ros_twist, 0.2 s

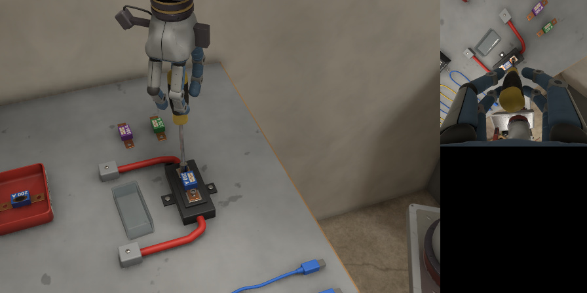R 848 -21 217, 0 0 -100, -9 -100 0, 27, tips 19 -22 147, 18 21 147, -18 22 147, -18 -22 147. Base. Camera 643 572 715, 16 -69 -70, -97 -23 0

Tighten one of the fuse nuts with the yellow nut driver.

twist: {linear: {x: 0.000, y: 0.000, z: 0.000}, angular: {x: 0.01, y: 0.01, z: 2.25}}
gripper: {position: 0.027}
thumb: {thumb_x: 0.000, thumb_y: 0.000, thumb_z: 0.000}
index: {index_x: 0.000, index_y: 0.000, index_z: 0.000}
middle: {middle_x: 0.000, middle_y: 0.000, middle_z: 0.000}
ring: {ring_x: 0.000, ring_y: 0.000, ring_z: 0.000}
cmd_vel: {linear: {x: 0.000, y: 0.000}, angular: {z: 0.00}}
